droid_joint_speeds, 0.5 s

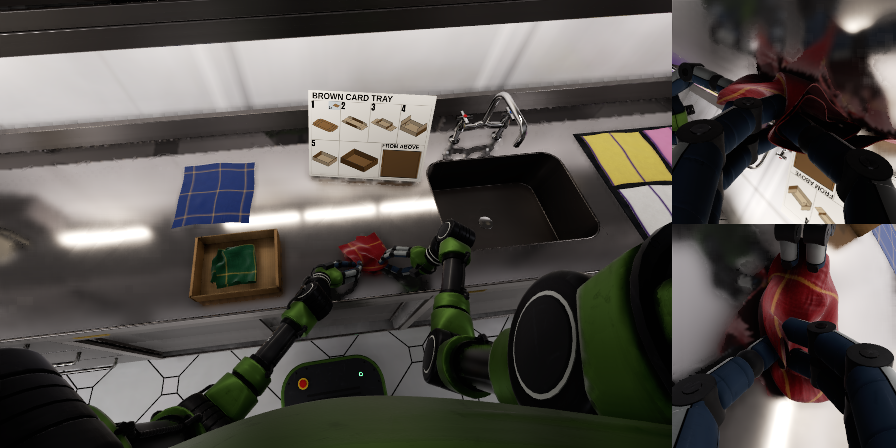R joints 26 0 79 20 -102 -74, 427 -217 35, 29 80 -53, 65 24 72, 0, tips 0 -10 147, 12 7 149, -12 8 148. L joints -43 -9 83 -37 -33 -42, 427 -120 37, 35 -79 -50, 71 57 -40, 0, tips 0 6 147, 12 -6 148, -12 -7 147. Torso joints 840. Base. Camera 97 -11 928, 48 -7 -88, -15 -99 0

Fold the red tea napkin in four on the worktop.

[0.00, 0.02, 0.03, 0.04, -0.04, -0.01, 1.00, 0.000, 0.005, -0.003, 0.000, -0.005, -0.002, 0.000, -0.005, -0.004, 0.05, 0.01, 0.05, 0.14, -0.01, -0.11, 1.00, 0.000, 0.000, 0.000, 0.000, 0.000, 0.000, 0.000, 0.000, 0.000, 0.000, 0.000, 0.000, 0.000]
